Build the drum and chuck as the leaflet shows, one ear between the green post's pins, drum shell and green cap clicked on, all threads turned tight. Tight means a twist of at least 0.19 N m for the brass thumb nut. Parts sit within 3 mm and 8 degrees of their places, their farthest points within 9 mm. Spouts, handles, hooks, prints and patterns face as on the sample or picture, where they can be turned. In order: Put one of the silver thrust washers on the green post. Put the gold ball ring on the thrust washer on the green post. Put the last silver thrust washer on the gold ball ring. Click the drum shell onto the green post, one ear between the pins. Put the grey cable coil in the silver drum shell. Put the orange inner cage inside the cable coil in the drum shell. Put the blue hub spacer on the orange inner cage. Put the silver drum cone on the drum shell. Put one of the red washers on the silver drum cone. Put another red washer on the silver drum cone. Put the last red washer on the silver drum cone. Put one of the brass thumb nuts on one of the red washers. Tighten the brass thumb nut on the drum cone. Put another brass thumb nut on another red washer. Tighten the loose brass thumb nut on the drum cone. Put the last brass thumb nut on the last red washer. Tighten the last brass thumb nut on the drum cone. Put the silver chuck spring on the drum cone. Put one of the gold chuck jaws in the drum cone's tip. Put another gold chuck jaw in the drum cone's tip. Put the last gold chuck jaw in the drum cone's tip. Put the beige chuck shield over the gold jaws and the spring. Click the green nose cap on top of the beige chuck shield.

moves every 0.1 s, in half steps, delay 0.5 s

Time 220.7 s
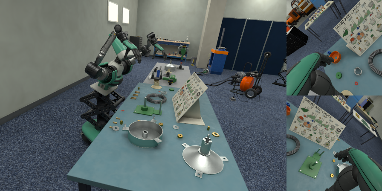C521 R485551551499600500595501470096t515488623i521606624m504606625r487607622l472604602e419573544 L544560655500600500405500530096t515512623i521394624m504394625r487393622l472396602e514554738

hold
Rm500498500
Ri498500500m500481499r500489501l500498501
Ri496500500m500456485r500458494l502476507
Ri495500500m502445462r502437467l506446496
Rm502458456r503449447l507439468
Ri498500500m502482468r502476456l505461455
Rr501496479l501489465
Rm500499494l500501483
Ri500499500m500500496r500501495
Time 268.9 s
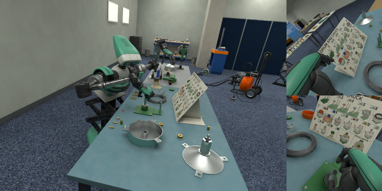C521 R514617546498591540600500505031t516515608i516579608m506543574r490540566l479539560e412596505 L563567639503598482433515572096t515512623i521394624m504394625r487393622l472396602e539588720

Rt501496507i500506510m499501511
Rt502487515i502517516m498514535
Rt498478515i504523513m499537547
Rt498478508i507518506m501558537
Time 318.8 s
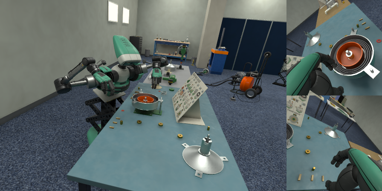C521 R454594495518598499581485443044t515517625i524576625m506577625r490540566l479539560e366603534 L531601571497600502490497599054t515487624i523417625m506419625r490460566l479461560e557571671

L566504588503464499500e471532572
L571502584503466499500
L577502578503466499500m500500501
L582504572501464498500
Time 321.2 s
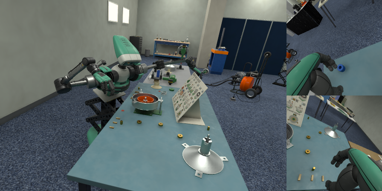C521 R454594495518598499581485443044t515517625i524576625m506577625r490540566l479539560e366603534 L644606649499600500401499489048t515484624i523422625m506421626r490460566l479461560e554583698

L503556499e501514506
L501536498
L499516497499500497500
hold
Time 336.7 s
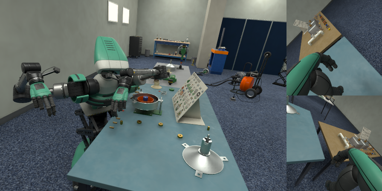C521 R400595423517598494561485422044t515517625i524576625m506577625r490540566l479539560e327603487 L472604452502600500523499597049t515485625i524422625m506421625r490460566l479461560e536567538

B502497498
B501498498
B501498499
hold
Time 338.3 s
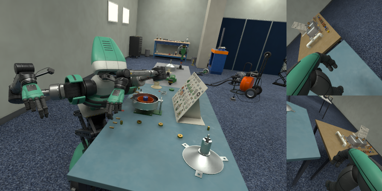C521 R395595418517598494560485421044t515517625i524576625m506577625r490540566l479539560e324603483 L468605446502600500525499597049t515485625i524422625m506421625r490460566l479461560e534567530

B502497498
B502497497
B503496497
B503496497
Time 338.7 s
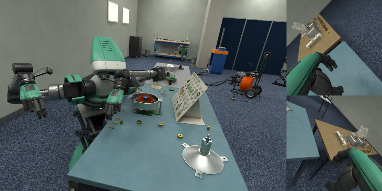C521 R394594417517598494559485421044t515517625i524576625m506577625r490540566l479539560e323603482 L467604444502600500525499597049t515485625i524422625m506421625r490460566l479461560e533567528

B503496498
B503496497
B503495497
B503495497
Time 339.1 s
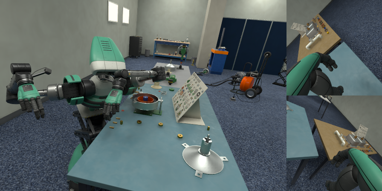C521 R392594416517598494559485420044t515517625i524576625m506577625r490540566l479539560e322603482 L466604442502600500526499597049t515485625i524422625m506421625r490460566l479461560e532567526

B503496497
B503496497
B503496497
B503495497
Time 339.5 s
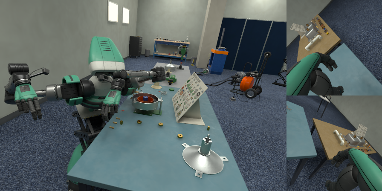C521 R391594414517598494558485420044t515517625i524576625m506577625r490540566l479539560e320603480 L464604440502600500527499596049t515485625i524422625m506421625r490460566l479461560e531567523

B503495497
B503495497
B503496497
B503496497
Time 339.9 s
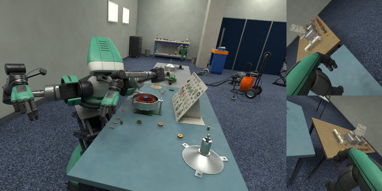C521 R388594412517598493557485419044t515517625i524576625m506577625r490540566l479539560e319603479 L462604437502600500528499596049t515485625i524422625m506421625r490460566l479461560e530567520

B503496497
B503496497
B503496497
B502496497
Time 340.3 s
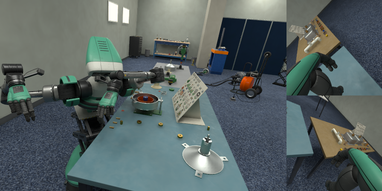C521 R386595410517598493556485419044t515517625i524576625m506577625r490540566l479539560e317603478 L460604434502600500529499596049t515485625i524422625m506421625r490460566l479461560e529567516

B502496498
B502496498
B502497498
B502497498
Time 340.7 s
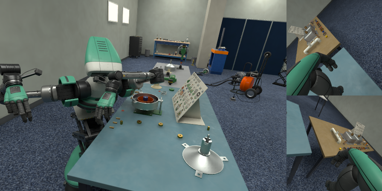C521 R384594408517598493556485418044t515517625i524576625m506577625r490540566l479539560e316603476 L458604432502600500530499596049t515485625i524422625m506421625r490460566l479461560e528567513

B502497498
B502498498
B502498498
hold
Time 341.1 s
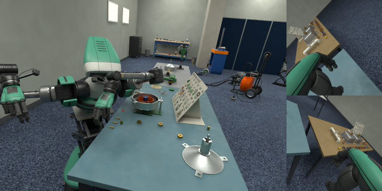C521 R382594407516598493555485418044t515517625i524576625m506577625r490540566l479539560e314603475 L457604430502600500530499595049t515485625i524422625m506421625r490460566l479461560e527567511

B501498499
hold
B501499499
hold
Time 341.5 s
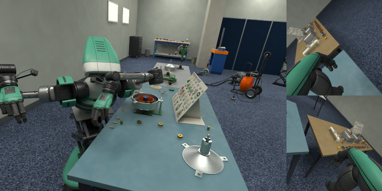C521 R381594406516598493555485418044t515517625i524576625m506577625r490540566l479539560e313603475 L455604429502600500531499595049t515485625i524422625m506421625r490460566l479461560e526567509

B501499499
hold
B504494496
B508488492
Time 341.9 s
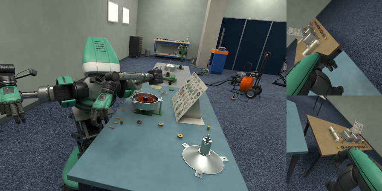C521 R380594405516598493554485417044t515517625i524576625m506577625r490540566l479539560e313603474 L455604428502600500531499595049t515485625i524422625m506421625r490460566l479461560e525567507

B509486491
B505492495
hold
hold
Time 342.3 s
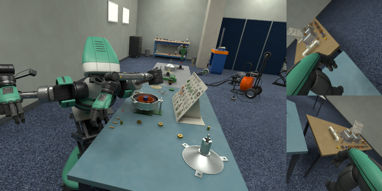C521 R380594405516598493554485417044t515517625i524576625m506577625r490540566l479539560e313603474 L454604427502600500531499595049t515485625i524422625m506421625r490460566l479461560e525567507

hold
hold
hold
hold
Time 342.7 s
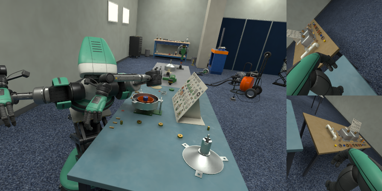C521 R374595399516598493552485416044t515517625i524576625m506577625r490540566l479539560e309603471 L449605420502600500533499594049t515485625i524422625m506421625r490460566l479461560e522567499

hold
hold
hold
L507488500t500503500i500497500m500497500
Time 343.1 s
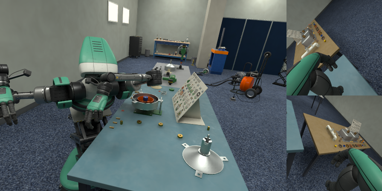C521 R375594401516598492553485416044t515517625i524576625m506577625r490540566l479539560e309603472 L450604422502600500533500594049t515485625i524422625m506421625r490460566l479461560e522567500

L520476499500498500500t500505500i500495500m500495500
L550472500500494500500t500504500
L582478500500490500500
L602486499500484500500e540510544
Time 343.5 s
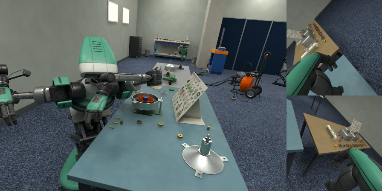C521 R375594401516598492552485416044t515517625i524576625m506577625r490540566l479539560e309603471 L450604422502600500533499594049t515485625i524422625m506421625r490460566l479461560e522567500

L607492499500478500500e536506546
L607494499500476500500e532506546
L608494498500476500500e530510544
L609494499500478500500e527512539
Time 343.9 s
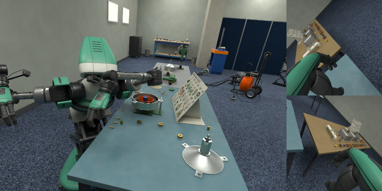C521 R375594401516598493552485416044t515517625i524576625m506577625r490540566l479539560e309603471 L453601421502600500532500595055t515488625i524418625m506418625r490460566l479461560e524567502

L609492499500478500500e522508536
L608494500500476500500
L608492498500476500500
L608494498500476500500
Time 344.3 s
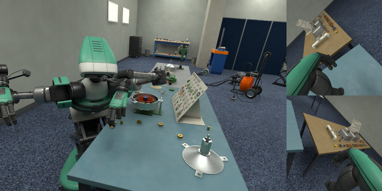C521 R375594401516598492552485416044t515517625i524576625m506577625r490540566l479539560e309603472 L477598421502600500517500598058t515489625i524417625m506417625r490460566l479461560e532569512

L608494498500476500500
L609496499500476500500e506500516
L609494499499478497500
L608492498498478499500
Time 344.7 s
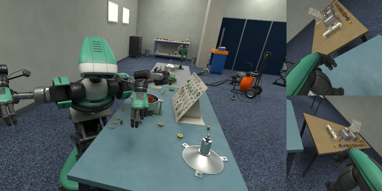C521 R375594401516598492552485416044t515517625i524576625m506577625r490540566l479539560e309603471 L498597420501600500502500600058t515489625i524417625m506417625r490460566l479461560e537571519

L608496498500476500500
L608496498500476500500
L608494498500476500500
L609492499500476500500e490496479
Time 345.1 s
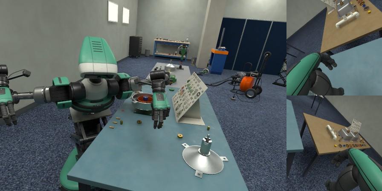C521 R375594401516598492552485416044t515517625i524576625m506577625r490540566l479539560e309603471 L525596420500600500482500598058t515489625i524417625m506417625r490460566l479461560e540573523

L609494499499478497500e487494472
L608498498499480497500e483496464
L602502496498482499500
L586510497498488499500
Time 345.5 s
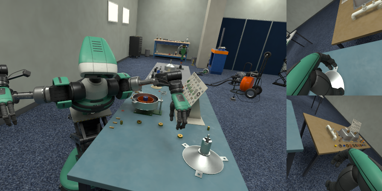C521 R375594401516598492552485416044t515517625i524576625m506577625r490540566l479539560e309603472 L548595419500600500466500594058t515489625i524417625m506417625r490460566l479461560e540574523

L567522497500494500500
L538526497
L513526499499498497500
L502514501
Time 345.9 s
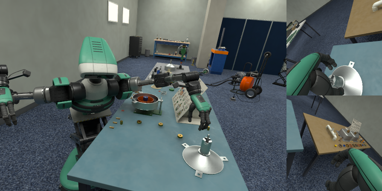C521 R375595401516598493552485416044t515517625i524576625m506577625r490540566l479539560e309603471 L569594419500600500452500588058t515489625i524417625m506417625r490460566l479461560e537574517

hold
L498500499
hold
hold
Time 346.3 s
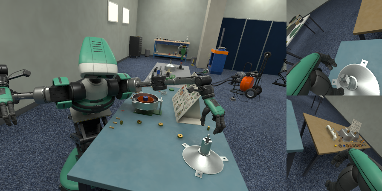C521 R375594401516598492552485416044t515517625i524576625m506577625r490540566l479539560e309603471 L586597419499600500445499584058t515489625i524417625m506417625r490460566l479461560e533576507

hold
L503510499
L504526498
L506546499
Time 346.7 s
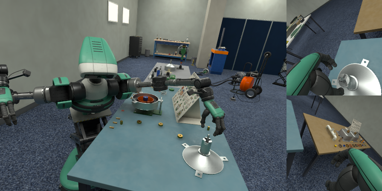C521 R375594401516598492552485416044t515517625i524576625m506577625r490540566l479539560e309603471 L587600418500600500445500583058t515489625i524417625m506417625r490460566l479461560e534577509

L504558501
L503562499
L500558500
L500542500
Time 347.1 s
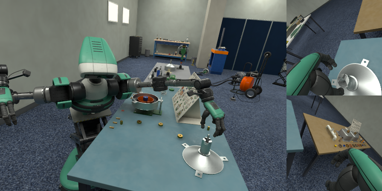C521 R375594401516598492552485416044t515517625i524576625m506577625r490540566l479539560e309603471 L587602418500600500445500583058t515489625i524417625m506417625r490460566l479461560e535577509

L499528502t500497500i500503500m500503500
L499514502t500495500i500505500m500505500
Lt500494500i500505500
L500500500i500505500m500505500
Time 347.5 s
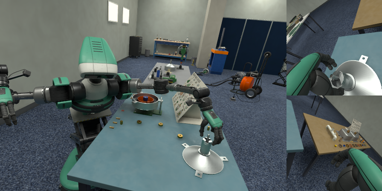C521 R375594401516598493552485416044t515517625i524576625m506577625r490540566l479539560e309603471 L588614418500600500445500584058t515489625i524417625m506417625r490460566l479461560e538583512

Lt500496500i500505500m500505500
Lt500496500i500505500m500505500
Lt500501500i500505500m500505500
Li500505500m500505500
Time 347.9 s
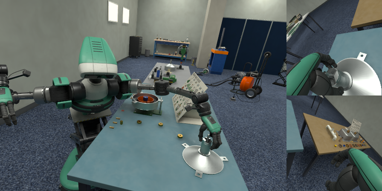C521 R375594401516598492552485416044t515517625i524576625m506577625r490540566l479539560e309603471 L588620418500600500445500583051t515486625i524420625m506420625r490460566l479461560e540586514

Li500505500m500505500
Lt500498500i500501500m500501500
Lt501486498i499505499m500505498r500500499l500500499
Lt502473494i499510497m500510496r500500497l500500497
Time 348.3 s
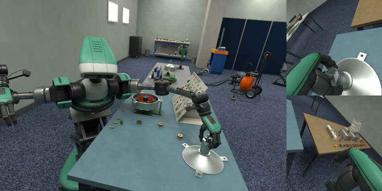C521 R375594401516598492552485416044t515517625i524576625m506577625r490540566l479539560e309603471 L588620418500600500445500584042t515483625i524426625m506426625r490460566l479461560e540586514

Lt503465490i498515496m500515494
Lt503467490r500500497
Lt503466490i498517495m500517494r500500497l501499497
Lt503467490
Lr500500497
Lr500499497l500500498
hold
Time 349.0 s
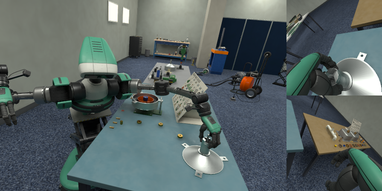C521 R375594401516598493552485416044t515517625i524576625m506577625r490540566l479539560e309603471 L588620418500600500445500584036t515481624i524430625m506430625r490460563l479461557e540586514

L500496500r500499498l500500498
hold
hold
L497484501r500499499l500499499e497486498
L497468501
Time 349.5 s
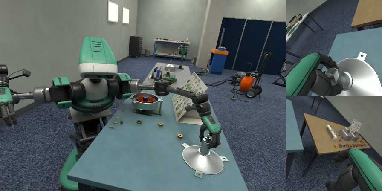C521 R375594401516598493552485416044t515517625i524576625m506577625r490540566l479539560e309603471 L588620418500600500445500583036t515481624i525431625m507430625r490460560l479460554e540586514

L492440502
L481418507500502500500r499499499l500499499
L464408510500508500500
L448412516500514500500
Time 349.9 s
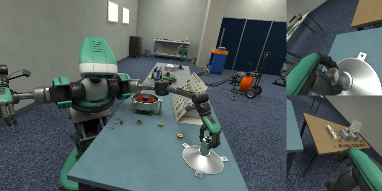C521 R375594401516598493552485416044t515517625i524576625m506577625r490540566l479539560e309603471 L588620418500600500445500584036t515481624i525431625m507430625r490459558l479460552e540586514

L436420520500516500500
L429424523500518500500e503468536
L426428525500518500500
L423432525500518500500
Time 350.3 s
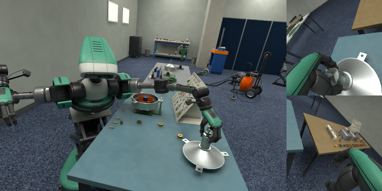C521 R375594400516598493553485416044t515517625i524576625m506577625r490540566l479539560e309603471 L587610418500600500445500584036t515481624i525431625m507430625r490458557l478459551e538581513

L423434525501518503500
L426438525501516503500
L436446520500510500500
L448456516500506500500
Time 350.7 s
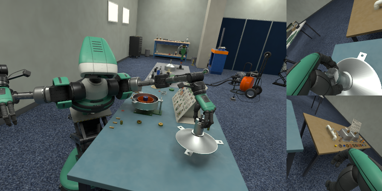C521 R375594400516598493553485416044t515517625i524576625m506577625r490540566l479539560e309603471 L574593422500600500455500589036t515481624i525431625m507430625r490458556l478458551e539574519

L464470510
L478480507e494486506
L488488504
hold
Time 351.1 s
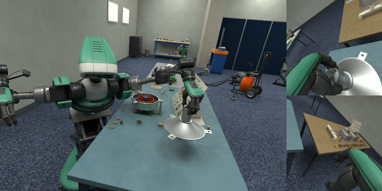C521 R375594400516598493552485416044t515517625i524576625m506577625r490540566l479539560e309603471 L558579427500600500467500594036t515481624i525431625m507430625r490458556l478458551e539570525

hold
hold
hold
B496503500
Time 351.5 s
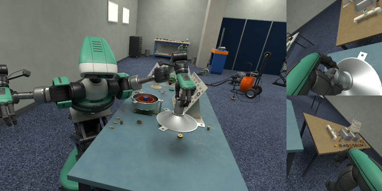C521 R375594401516598493552485416044t515517625i524576625m506577625r490540566l479539560e309603471 L550573429500600500469500595036t515481624i525431625m507430625r490458556l478458551e538567527

B489507500
B481512500
B473517501
Lt504466490r500499500 B466523501
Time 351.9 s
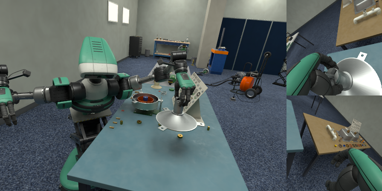C521 R375594400516598493552485416044t515517625i524576625m506577625r490540566l479539560e309603471 L549573430500600500469500595036t515481624i525431625m507430625r490458556l478458551e538566527

B460527501
B455529501
B451532501
B447534501
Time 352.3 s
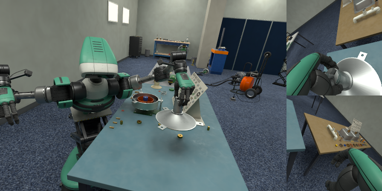C521 R375595405516598493553485416044t515517625i524576625m506577625r490540566l479539560e309603476 L549573434500600500469500595036t515481624i525431625m507430625r490458556l478458551e538567532

B445536501
B444536502
B445536502
B446535502
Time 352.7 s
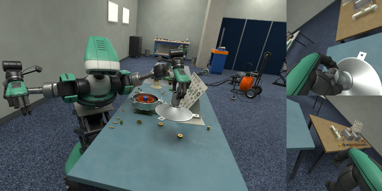C521 R376595425516598493553485416044t515517625i524576625m506577625r490540566l479539560e310603496 L550573455500600500469500595036t516481625i525431625m507430625r490457556l478458551e538566552

B449534501
B452531501
B457528501
B462525501
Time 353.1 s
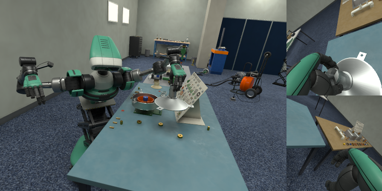C521 R377594453516598493553485417044t515517625i524576625m506577625r490540566l479539560e311603524 L551573484500600500469500595036t516481625i525431625m507430625r490457556l478458551e539566581

B469521500
B476515500
B484510501
B492505501
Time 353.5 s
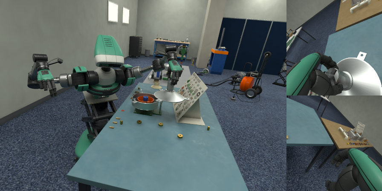C521 R378594480516598493553485417044t515517625i524576625m506577625r490540566l479539560e311603550 L552573511500600500468500595036t516481625i525431625m507430625r490457556l478458551e539566608

hold
hold
hold
hold
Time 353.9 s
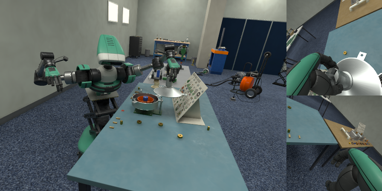C521 R379594497516598492554485417044t515517625i524576625m506577625r490540566l479539560e312603566 L553572528500600500468500595036t516481625i525431625m507430625r490457556l478458551e540567625

hold
hold
hold
L497496501
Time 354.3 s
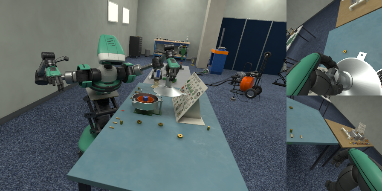C521 R379595498516598493554485417044t515517625i524576625m506577625r490540566l479539560e312603569 L553573530500600500468500595036t516481625i525431625m507430625r490457556l478458551e540567627

L487496506
L471498512
L448502520
L427506526
